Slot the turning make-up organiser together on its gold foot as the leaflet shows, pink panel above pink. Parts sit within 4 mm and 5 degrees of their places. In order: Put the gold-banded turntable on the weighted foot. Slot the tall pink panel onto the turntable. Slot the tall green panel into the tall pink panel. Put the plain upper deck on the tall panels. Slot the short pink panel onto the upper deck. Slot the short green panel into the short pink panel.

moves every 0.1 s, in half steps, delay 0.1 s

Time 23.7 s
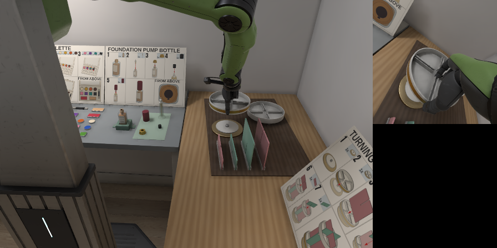C533 R542626475508600500520498598045t516505624i515585625m506545563r490543556e527522405

R500554503e493560487
R500554503e493560487
R500550503e497552494
R500546506e500544500
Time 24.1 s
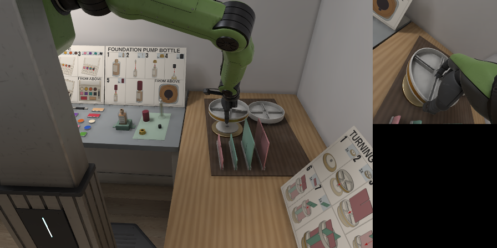C533 R542637475509600502520497598045t516505624i515585625m506545563r490543556e527534403

R500548506e499548499
R501548504e499548499
R501542504e501538504
R500530503e507524516
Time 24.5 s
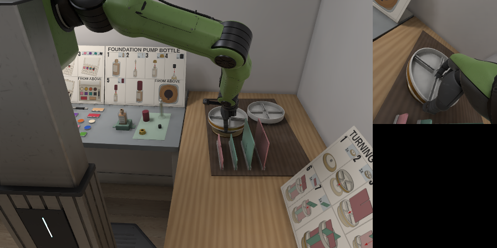C533 R542647475509600502520497598045t516505624i515585625m506545563r490543556e527544403

R498516504e504512510
R499504501
hold
hold
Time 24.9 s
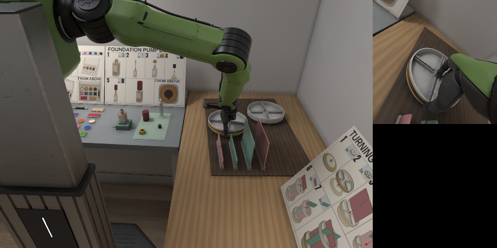C533 R543651475508600500520498598045t515504624i515584625m506545563r490543556e528547405

hold
Rt501519499i502482498
R499502499500500500500t500508500i501493500
Rt500499500i500501500
Rt500498500i500502500
Rt500497500i500503500
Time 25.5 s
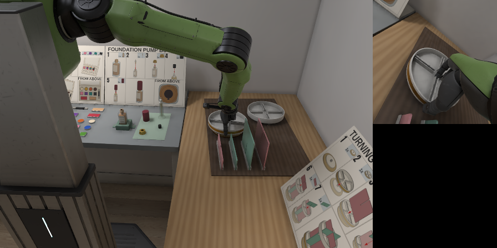C533 R543651475508600500520498598047t515504624i515585625m506545563r490543556e528547405

Rt500496500i500503500
Rt500494500i500509500m500499504r500499504
R500498500t500498500i501510500m500498507r500497506
R500492500i501509499m500498507r500498508e501490501
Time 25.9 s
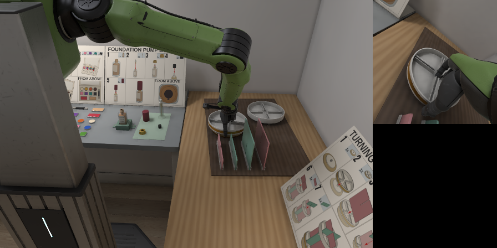C533 R542651475508600501520498598056t515498624i514593625m506544565r490542558e528547405

R500478500i501502500m500500506e501478501
R499464499i500498500m500501504r500500504e501464501
R499452499m500501503e503450506
R499444499e505440514
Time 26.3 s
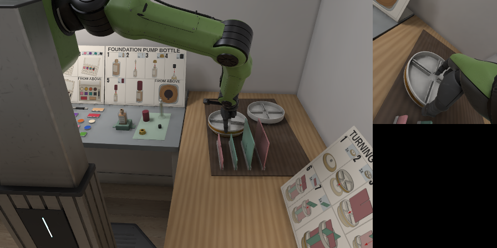C533 R543645475508600500520498598056t515499624i515596625m506543573r490540565e528542405

R499446499r500500501e505444511
R499448499e503450506
R499448496e501452504
R499450496e500456500
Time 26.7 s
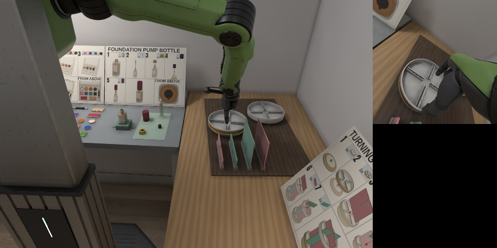C533 R543634476508600499520499598056t515499624i515595625m506544574r490540566e528531407

R499452496e500456500
R499450496e501454501
R499450496e500454503
R499450496e500454500
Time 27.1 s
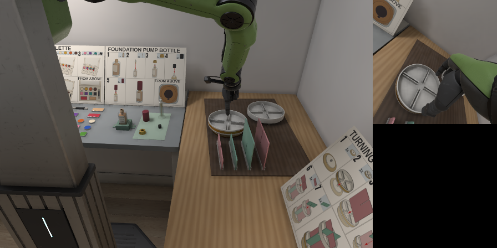C533 R543624476508600499520499598056t515499624i515595625m506544574r490540566e528521407

R499454496e499460496
R499464496e493472484
R497476497e495484489
R500492500e499494496
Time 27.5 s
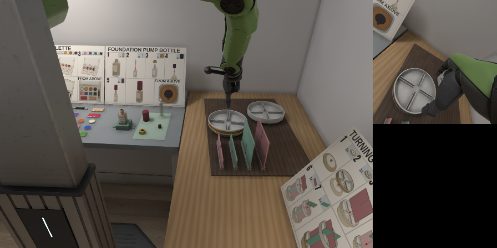C533 R542616475508600500520498598056t515499624i515595625m506544574r490540566e528512405

hold
hold
hold
hold
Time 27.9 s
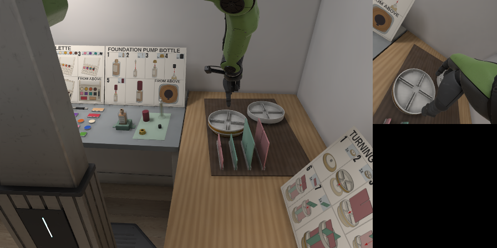C533 R543616475508600500520498598056t515499624i515595625m506544574r490540566e528512405

hold
Rt500498500i501503500m499500508
Rt500494500i504506500m498509529
Rt500491499i506506500m499537546
